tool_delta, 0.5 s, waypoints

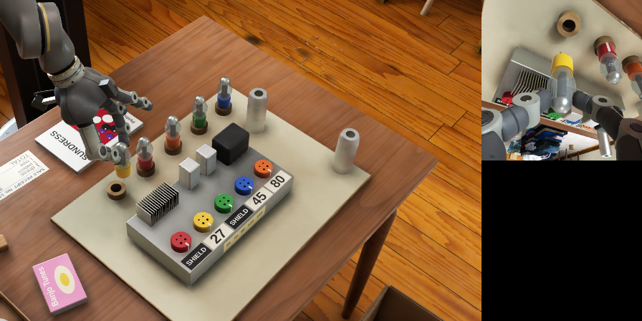R -169 960 856, 42 90 -8, 18 0 98, 21, tips 0 -23 175, 30 109 170, 0 21 177, -30 109 170. Camera 1131, 5 75 65, 100 -7 0

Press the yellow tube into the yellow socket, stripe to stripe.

R440485481526500555486t500527488i500494504m500460478r500499501
